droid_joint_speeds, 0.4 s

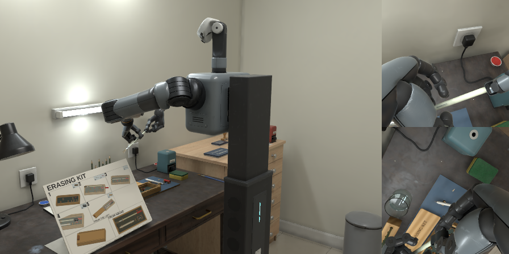R joints 45 40 -30 86 81 -96 136, 618 -116 286, 0 89 -46, -18 -45 -87, 0, tips 16 35 123, 24 52 124, 6 45 64, -14 43 57. L joints 63 39 -70 90 71 -52 83, 615 -44 242, -34 -58 -74, -90 -3 43, 10, tips 17 -28 108, 26 -64 109, 6 -44 75, -13 -40 66. Torso joints 755. Base. Camera -901 1301 696, 64 -75 -19, -76 -65 0

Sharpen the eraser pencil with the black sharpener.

[0.00, 0.00, 0.00, 0.00, 0.00, 0.00, 0.00, 1.00, 0.000, 0.000, 0.000, 0.000, 0.000, 0.000, 0.000, 0.000, 0.000, 0.000, 0.000, 0.000, 0.01, 0.01, 0.01, -0.01, 0.02, -0.01, -0.02, 0.94, 0.002, -0.006, -0.001, 0.000, 0.007, -0.002, 0.000, 0.000, 0.000, 0.000, 0.000, 0.000, 0.000, 0.000, 0.000, 0.000]
